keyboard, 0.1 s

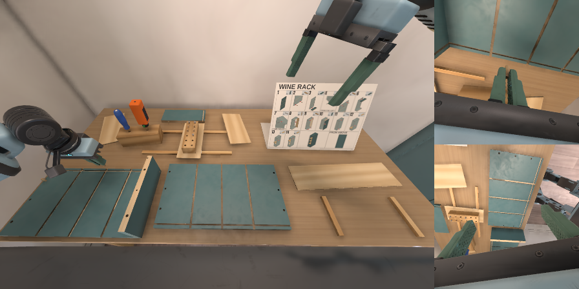R 189 142 278, -17 98 -6, 35 0 -94, 108. L -410 426 279, 0 98 18, -100 0 0, 6. Base. Head 0 50. Camera 564, 0 77 64, 100 0 0

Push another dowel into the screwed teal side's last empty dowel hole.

L> a20 s12 x6
